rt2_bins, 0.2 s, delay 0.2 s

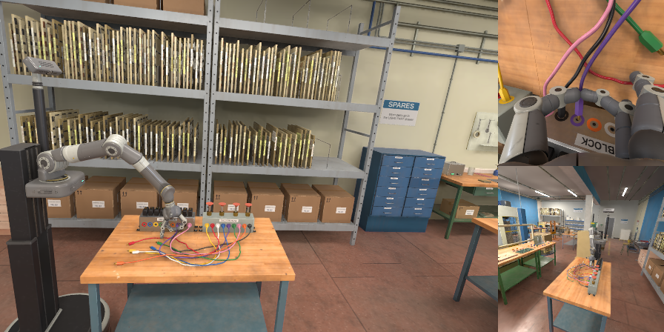R 744 -5 54, 25 2 -97, -97 0 -25, 0, tips 0 -13 159, 30 94 176, 0 9 161, -30 94 176. Base. Camera 862 -1673 925, 18 95 -24, 98 -17 8

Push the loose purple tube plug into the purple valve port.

0 128 129 127 123 129 122 255 128 128 128 128 128 128 128 128 128 128 128 128 128 128 128
